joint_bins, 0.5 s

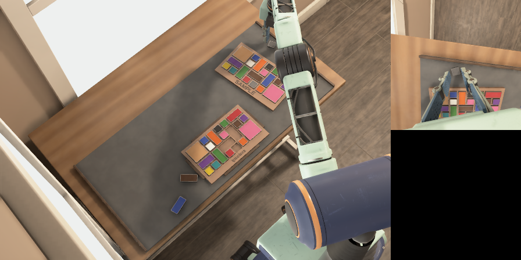R joints 29 65 -17 47 17 70 25, 582 -394 54, 0 0 -100, -92 -38 0, 32. Torso joints 324. Base. Camera -90 438 1547, 36 -24 -90, -66 -75 -7

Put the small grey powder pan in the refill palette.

128 132 129 129 128 123 128 60 128 128 128 128
